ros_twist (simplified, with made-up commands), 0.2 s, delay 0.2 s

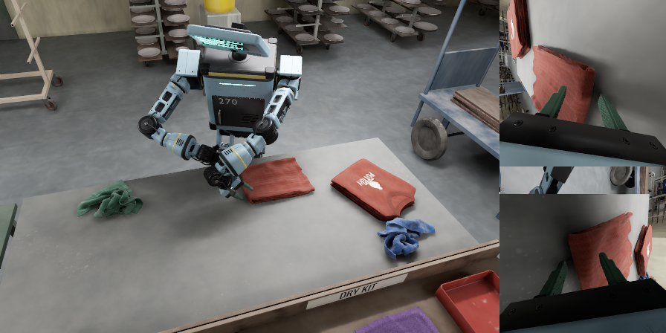R 321 18 840, -26 68 -69, -26 64 73, 60. L 470 80 839, -26 67 -69, 26 -64 -72, 60. Base. Camera 1599 173 2004, -75 -5 -66, -9 100 3

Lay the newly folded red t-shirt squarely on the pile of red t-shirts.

right_twist: {linear: {x: -0.002, y: -0.001, z: 0.001}, angular: {x: 0.00, y: 0.00, z: 0.00}}
right_gripper: {position: 0.060}
left_twist: {linear: {x: 0.000, y: 0.000, z: -0.003}, angular: {x: 0.00, y: 0.00, z: 0.00}}
left_gripper: {position: 0.060}
cmd_vel: {linear: {x: 0.000, y: 0.000}, angular: {z: 0.00}}
